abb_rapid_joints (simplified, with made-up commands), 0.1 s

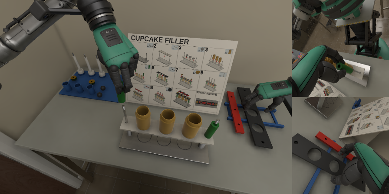R joints 77 48 -82 45 123 -81 -99, 549 -357 850, -1 0 -100, 2 100 0, 64, tips 15 7 125, 24 86 126, 6 86 125, -10 40 66, -22 39 59. L joints 75 47 -52 105 120 -106 -70, 372 139 1068, 0 0 -100, 71 70 0, 14, tips 15 -34 124, 23 -62 125, 7 -63 125, -10 -42 56, -22 -42 51. Torso joints 269. Base. Head 11 43. Camera 124 15 1321, 65 14 -75, 19 -98 -2
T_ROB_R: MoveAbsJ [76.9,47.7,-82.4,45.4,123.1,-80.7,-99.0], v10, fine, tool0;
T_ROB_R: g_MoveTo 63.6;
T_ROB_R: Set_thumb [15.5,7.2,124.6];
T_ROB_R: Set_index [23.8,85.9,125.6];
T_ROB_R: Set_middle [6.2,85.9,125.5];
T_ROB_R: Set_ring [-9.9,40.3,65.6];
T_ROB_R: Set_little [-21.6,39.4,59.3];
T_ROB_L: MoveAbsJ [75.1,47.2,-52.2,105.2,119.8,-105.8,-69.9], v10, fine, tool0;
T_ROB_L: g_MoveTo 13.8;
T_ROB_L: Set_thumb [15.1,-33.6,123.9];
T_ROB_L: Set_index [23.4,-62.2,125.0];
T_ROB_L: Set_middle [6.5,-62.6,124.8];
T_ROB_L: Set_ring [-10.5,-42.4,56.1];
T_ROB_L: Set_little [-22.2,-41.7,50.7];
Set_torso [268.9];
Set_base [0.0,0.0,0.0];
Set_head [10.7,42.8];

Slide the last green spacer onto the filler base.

T_ROB_R: MoveAbsJ [76.9,47.7,-82.4,45.3,123.1,-80.7,-99.1], v10, fine, tool0;
T_ROB_R: g_MoveTo 63.7;
T_ROB_R: Set_thumb [15.5,7.3,124.6];
T_ROB_R: Set_index [23.8,86.0,125.6];
T_ROB_R: Set_middle [6.2,86.0,125.5];
T_ROB_R: Set_ring [-10.0,40.0,65.9];
T_ROB_R: Set_little [-21.5,38.8,59.2];
T_ROB_L: MoveAbsJ [74.0,47.6,-53.2,106.1,119.1,-104.7,-71.1], v100, fine, tool0;
T_ROB_L: g_MoveTo 0.0;
T_ROB_L: Set_thumb [16.2,-48.5,118.8];
T_ROB_L: Set_index [22.8,-54.3,122.5];
T_ROB_L: Set_middle [6.1,-55.8,121.4];
T_ROB_L: Set_ring [-10.2,-42.2,56.4];
T_ROB_L: Set_little [-21.7,-41.8,51.0];
Set_base [0.1,0.1,0.0];
